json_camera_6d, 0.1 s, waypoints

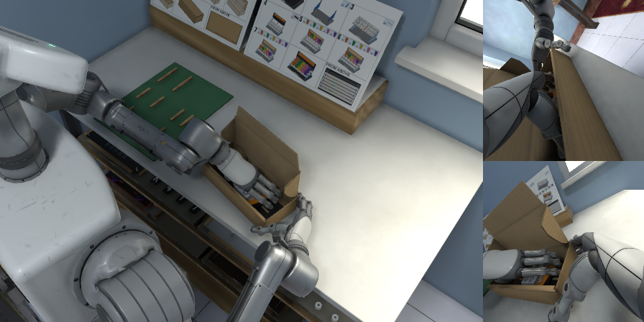R 86 131 1241, -57 -26 78, 78 -48 40, 104, tips 7 -22 127, 23 128 125, 6 125 128, -12 126 124. L 27 77 1322, 32 35 88, -73 -49 47, 104, tips 6 33 121, 26 -133 121, 6 -132 122, -11 -133 119. Base. Camera 1854, 1 -64 -77
{"right": {"position": [0.086, 0.131, 1.241], "rotation": [-0.276, -0.835, -0.475, 0.777, -0.485, 0.401], "gripper": 0.104, "thumb": [0.007, -0.022, 0.127], "index": [0.023, 0.128, 0.125], "middle": [0.006, 0.125, 0.128], "ring": [-0.012, 0.126, 0.124]}, "left": {"position": [0.027, 0.077, 1.322], "rotation": [-0.599, 0.795, -0.099, -0.733, -0.493, 0.469], "gripper": 0.104, "thumb": [0.006, 0.033, 0.121], "index": [0.026, -0.133, 0.121], "middle": [0.006, -0.132, 0.122], "ring": [-0.011, -0.133, 0.119]}, "base": [0.000, 0.000, 0.000]}

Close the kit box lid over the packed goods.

{"right": {"position": [0.087, 0.130, 1.241], "rotation": [-0.279, -0.835, -0.475, 0.779, -0.486, 0.397], "gripper": 0.104, "thumb": [0.006, -0.006, 0.132], "index": [0.024, 0.117, 0.129], "middle": [0.006, 0.121, 0.128], "ring": [-0.012, 0.122, 0.126]}, "left": {"position": [0.026, 0.080, 1.329], "rotation": [-0.587, 0.802, -0.109, -0.746, -0.484, 0.457], "gripper": 0.104, "thumb": [0.007, 0.027, 0.125], "index": [0.027, -0.124, 0.125], "middle": [0.006, -0.132, 0.122], "ring": [-0.011, -0.133, 0.118]}, "base": [0.000, 0.000, -0.001]}
